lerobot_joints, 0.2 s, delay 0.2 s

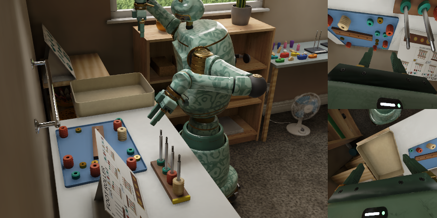R joints 143 31 -82 110 -93 129 -140, 351 -102 411, 1 -1 -100, -1 100 -1, 110. L joints 105 123 -86 137 96 -68 39, 368 493 212, 63 8 -77, -7 100 5, 50. Torso joints 233. Base. Camera 522 1743 933, -14 -87 -47, -99 16 1
{"right_j1.pos": 143.2, "right_j2.pos": 30.6, "right_j3.pos": -82.5, "right_j4.pos": 109.8, "right_j5.pos": -93.2, "right_j6.pos": 128.6, "right_j7.pos": -140.2, "right_grip.pos": 100, "left_j1.pos": 105.0, "left_j2.pos": 123.3, "left_j3.pos": -86.3, "left_j4.pos": 137.2, "left_j5.pos": 96.4, "left_j6.pos": -68.2, "left_j7.pos": 39.4, "left_grip.pos": 46, "t1.pos": 233.5, "forward.pos": 0.0, "left.pos": 0.0, "turn_left.pos": 0.0}

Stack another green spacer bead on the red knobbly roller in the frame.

{"right_j1.pos": 143.6, "right_j2.pos": 30.6, "right_j3.pos": -82.4, "right_j4.pos": 109.5, "right_j5.pos": -93.1, "right_j6.pos": 128.9, "right_j7.pos": -140.5, "right_grip.pos": 100, "left_j1.pos": 106.0, "left_j2.pos": 109.2, "left_j3.pos": -102.9, "left_j4.pos": 133.1, "left_j5.pos": 76.7, "left_j6.pos": -53.9, "left_j7.pos": 44.3, "left_grip.pos": 46, "t1.pos": 231.4, "forward.pos": -0.1, "left.pos": -0.1, "turn_left.pos": 0.0}
